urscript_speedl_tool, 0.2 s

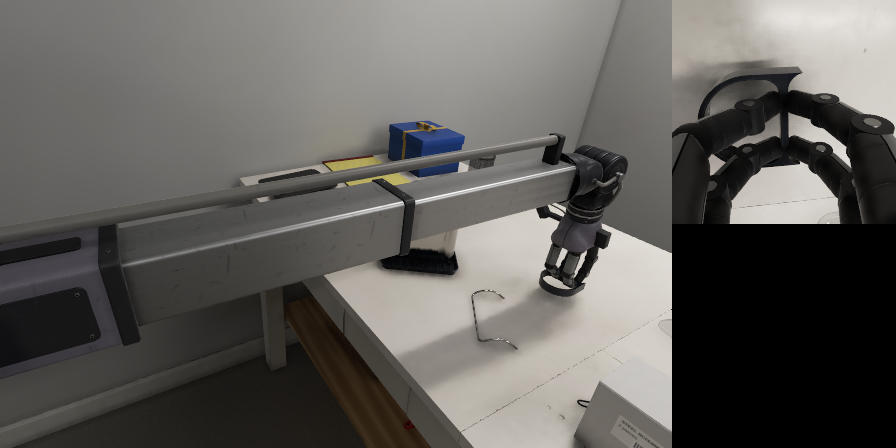R 489 487 688, 13 99 8, 84 -15 53, 0, tips 18 -7 145, 18 7 146, -18 7 146, -18 -7 145. Camera 1394, 1 48 88, 100 -2 0

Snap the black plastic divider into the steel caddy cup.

speedl(in_tool([0.001, 0.015, -0.100, -0.03, 0.00, 0.00]), a=5)
rq_move(255)
set_thumb([0.000, 0.000, 0.000])
set_index([0.000, 0.000, 0.000])
set_middle([0.000, 0.000, 0.000])
set_ring([0.000, 0.000, 0.000])
